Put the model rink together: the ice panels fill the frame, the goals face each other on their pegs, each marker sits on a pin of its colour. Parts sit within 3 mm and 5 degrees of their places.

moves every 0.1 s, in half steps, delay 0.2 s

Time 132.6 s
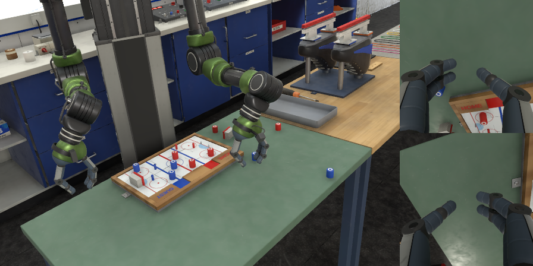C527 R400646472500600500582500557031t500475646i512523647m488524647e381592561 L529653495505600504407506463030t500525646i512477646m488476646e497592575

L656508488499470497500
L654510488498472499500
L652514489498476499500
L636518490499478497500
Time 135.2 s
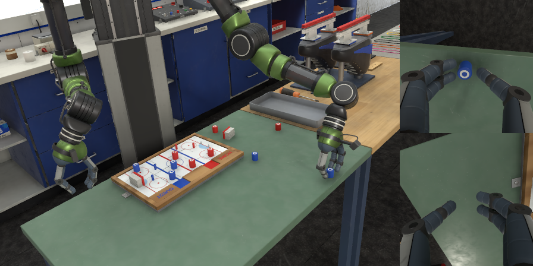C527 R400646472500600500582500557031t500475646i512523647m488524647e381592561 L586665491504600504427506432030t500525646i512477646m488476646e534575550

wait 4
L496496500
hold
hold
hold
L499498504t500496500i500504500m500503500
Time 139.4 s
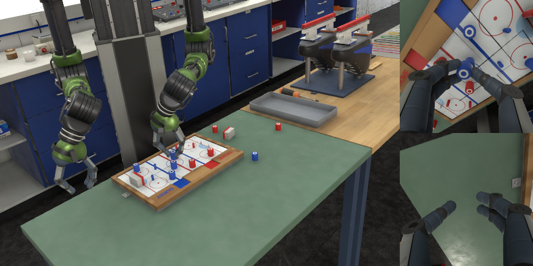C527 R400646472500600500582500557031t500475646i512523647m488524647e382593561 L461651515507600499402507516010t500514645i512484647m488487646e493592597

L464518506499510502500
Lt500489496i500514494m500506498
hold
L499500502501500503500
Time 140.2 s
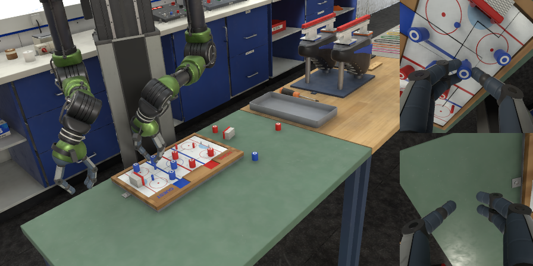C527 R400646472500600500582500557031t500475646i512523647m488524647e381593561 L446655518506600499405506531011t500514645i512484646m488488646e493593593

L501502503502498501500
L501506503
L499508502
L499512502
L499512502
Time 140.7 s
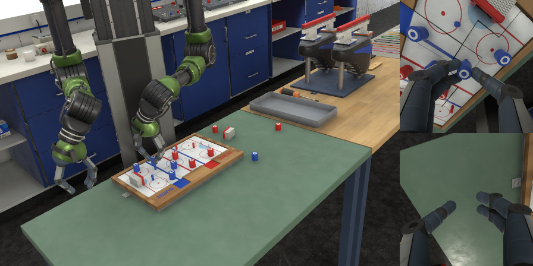C527 R400646472500600500582500557031t500475646i512523647m488524647e381593561 L446656518505600500405505530011t500514645i512484646m488488646e493593593

L499514502
L500512500
L501514503
L501512503
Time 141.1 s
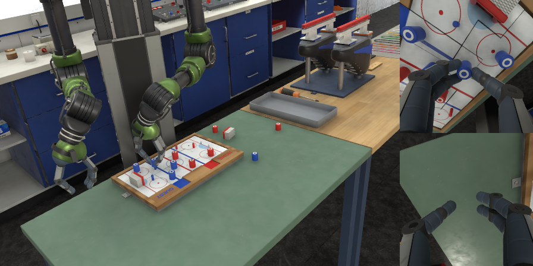C527 R400646471500600500582500557031t500475646i512523647m488524647e381593561 L446658518505600500405505530011t500514645i512484646m488488646e493593592

L501512503
L499508502
Lt500489496m500505499
hold
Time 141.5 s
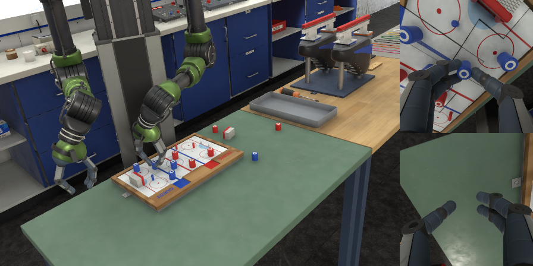C527 R400646471500600500582500557031t500475646i512523647m488524647e381593561 L447660518505600500405505530011t500514645i512484646m488488646e493593592

hold
hold
hold
hold
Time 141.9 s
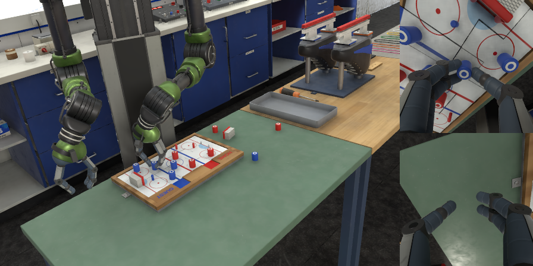C527 R400646471500600500582500557031t500475646i512523647m488524647e381593561 L446661518505600500405505530011t500514645i512485646m488487646e493593592

L501500503
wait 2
L501500503t500494498i500507497m500502499
Lt500501500i500501500m500501500
Lt500502500i500499500m500498500
L499500502t500503500i500497500m500497500
Lt500503500i500496500m500496500
L499496502t500508500i500492500m500490500
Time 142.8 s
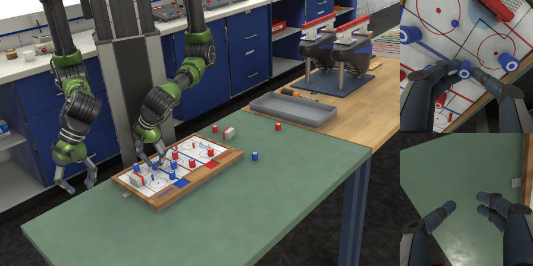C527 R400646471500600500582500557031t500475646i512523647m488524647e381593561 L447661518505600500405505530013t500516646i512484647m488487646e493593592

L500490500t500507500i500494500
L501484503i500497500
L501478503m500497500
L503472503500504500500
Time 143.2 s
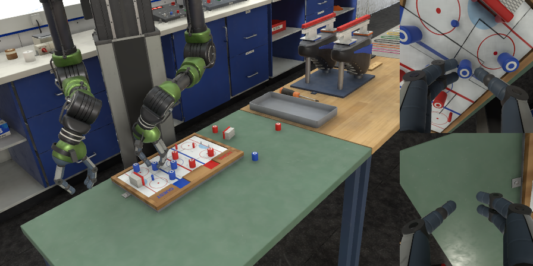C527 R400646471500600500582500557031t500475646i512523647m488524647e381593561 L447661518505600500405505530027t500523645i512477647m488479646e493593592

L518466503500518500500
L541462505498536499500
L572468508491564496500
L599476514481588493500
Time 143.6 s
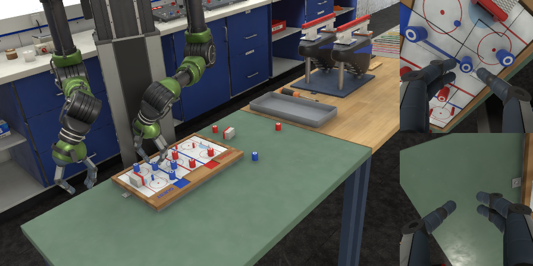C527 R400646471500600500582500557031t500475646i512523647m488524647e381593561 L447657518505600500405505531030t500525645i512477647m488477646e493593593

L616484520467606485500
L628486525454612480500
L642490526452610473500
L657490521462602471500
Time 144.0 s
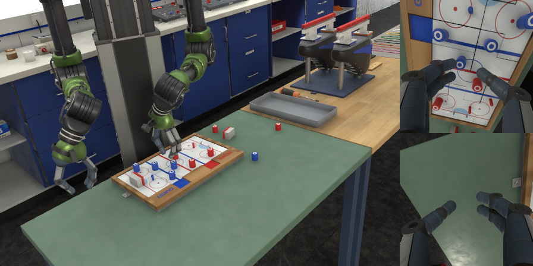C527 R400646471500600500582500557031t500475646i512523647m488524647e381593561 L460652519505599490424511565030t500525645i512477647m488476646e494592598

L665492515478596468500
L667494512495592468500
L664496507516594470500
L661498503530596471500
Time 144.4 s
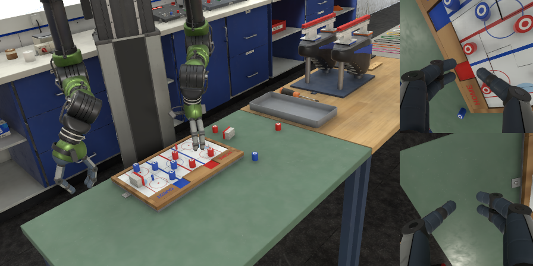C527 R400646472500600500582500557031t500475646i512523647m488524647e381593561 L485650522502592461480538590030t500525645i512477647m488476646e491588614

L651498497544604474500
L640500493551612479500
L640500493543622482500
L644502499529626485500
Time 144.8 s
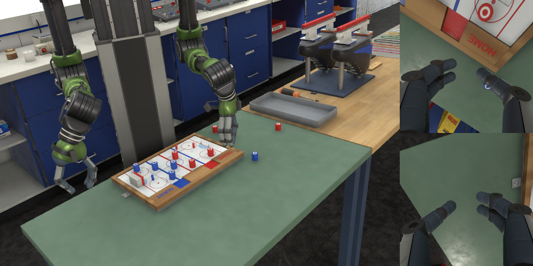C527 R400646472500600500582500557031t500475646i512523647m488524647e381593561 L516649523496596473545526585030t500525645i512477647m488476646e484591605

L640502504514622490500
L628504508505610493500
L600504506500586496500
L571506503498562495500
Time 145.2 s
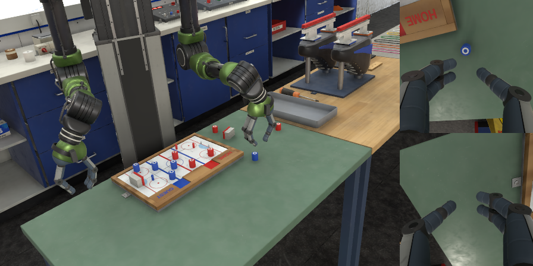C527 R400646471500600500582500557031t500475646i512523647m488524647e381593561 L540650523492600498593508536030t500525645i512477647m488476646e486592594

L540504500498536495500
hold
hold
hold
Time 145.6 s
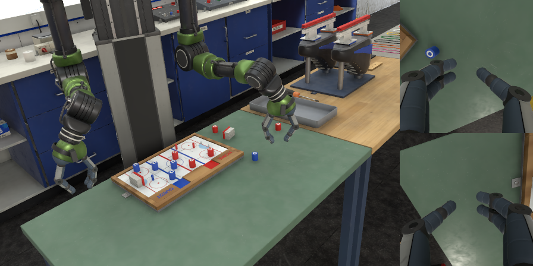C527 R400646472500600500582500557031t500475646i512523647m488524647e381593561 L554651524493600501600507494030t500525645i512477647m488476646e486593591

hold
hold
hold
L498500499
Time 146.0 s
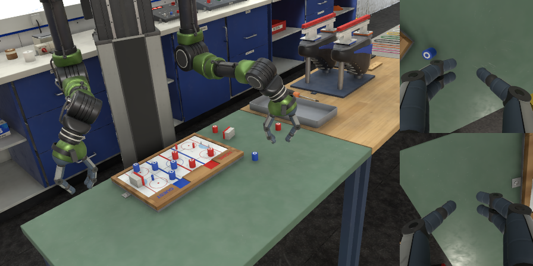C527 R400646472500600500582500557031t500475646i512523647m488524647e381593561 L554651524495600501600505492030t500525645i512477647m488476646e485593592

hold
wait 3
R499490502e500492500 L499490502e500492500
R499474502e500476500 L499474502e500476500
R499456502e500460500 L499456502e500460500
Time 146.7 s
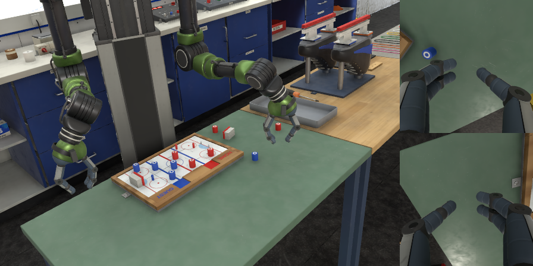C527 R400646472500600500582500557031t500475646i512523647m488524647e381593561 L554651523495600501600505492030t500525645i512477647m488476646e485593592

R499446502e500450500 L499444502e501450498
R499444502e500448500 L499444502e501448498
R499452502e500448500 L499452502e501448498
R499470502e500462500 L499470502e501462498
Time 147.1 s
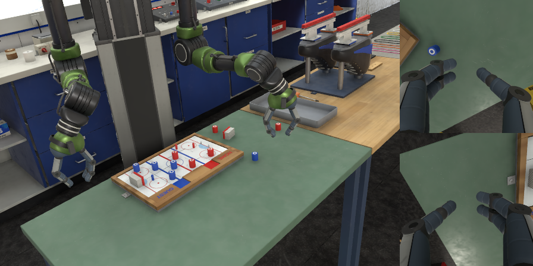C527 R400639472500600500582500557031t500475646i512523647m488524647e381587561 L554644523495600501600505492030t500525645i512477647m488476646e485587592

hold
hold
hold
hold
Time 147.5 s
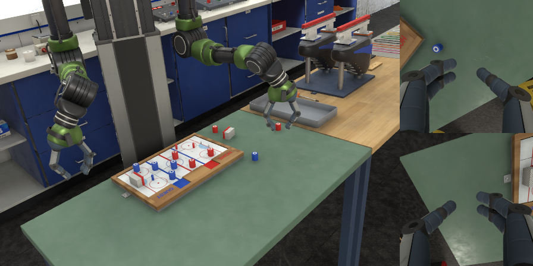C527 R400634472500600500582500557031t500475646i512523647m488524647e381580561 L554639523494600501600506492030t500525645i512477647m488476646e485580592

hold
R499498502 B500499505
B501497517
B502495533
L497498501 B503492549
B504490560
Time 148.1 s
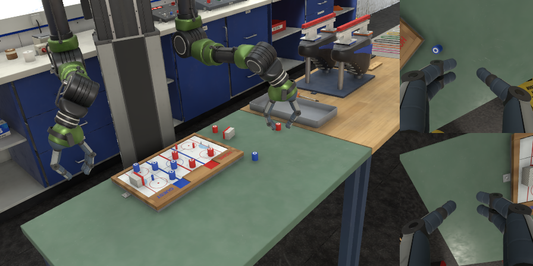C527 R402634471500600500581500558031t500475646i512523647m488524647e382580560 L555639526495600500600505494030t500525645i512477647m488476646e485580592

B505489569
B506488573
B505488574
B505489570
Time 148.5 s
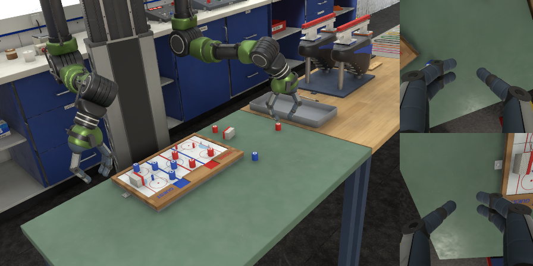C527 R418634465500600500571500571031t500475646i512523647m488524647e384580550 L561639544495600500599505510030t500525645i512477647m488476646e481580598

B504490564
B504492553
B502494539
B501497523
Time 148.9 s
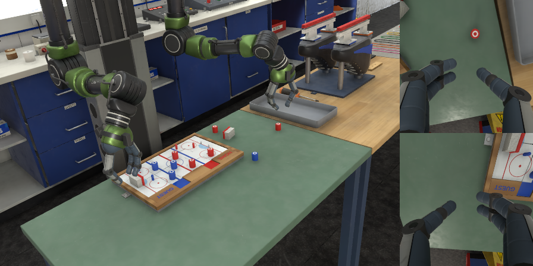C527 R440634461500600500555500584031t500475646i512523647m488524647e389580537 L563639567495600498595505530030t500525645i512477647m488476646e474580605

hold
hold
hold
hold
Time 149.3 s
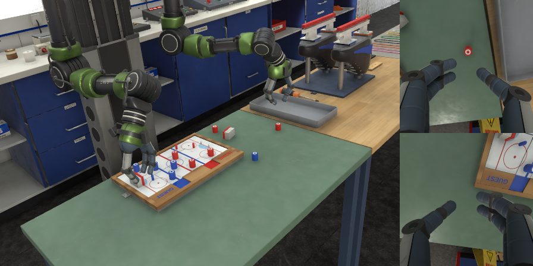C527 R448634461500600500548500588031t500475646i512523647m488524647e392580533 L563639576495600498593505537030t500525645i512477647m488476646e471580607

hold
R509500510500492500500 L497504501
R524502522500482500500 L497512501
R549506540500466500500 L497522503
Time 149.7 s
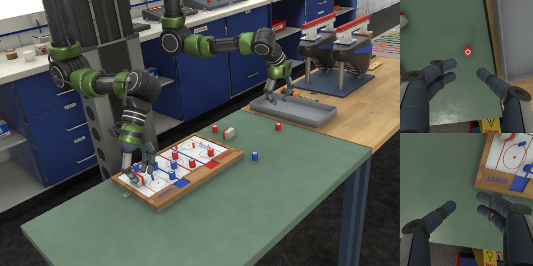C527 R448634461500600500548500588031t500475646i512523647m488524647e392580533 L563639576495600498593505537030t500525645i512477647m488476646e471580607

R571512555501454498500 L499532504
R595518572503440499500 L499544504
R609524584503430499500 L499554504500498500500
R619530592503424499500 L499560504
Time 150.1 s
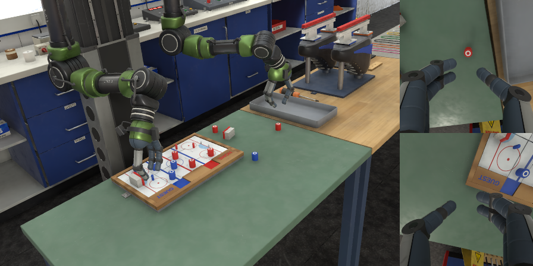C527 R455635467499600500533500594031t500475646i512523647m488524647e391580533 L563642577495600498593505537030t500525645i512477647m488476646e471580607

R622532595503424499500 L499560504
R623532594504426500500 L499554502
R622534595504428500500 L499544502
R623534594505432498500 L497532501
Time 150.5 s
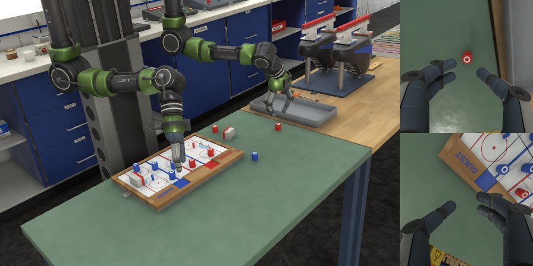C527 R473639479499600501496499600031t500475646i512523647m488524647e394580529 L563651577495600498592506538030t500525645i512477647m488476646e472580606

R622536595505434498500 L497522501
R623536594504438500500 L497512501
R623538594503440499500
R623540594503442499500
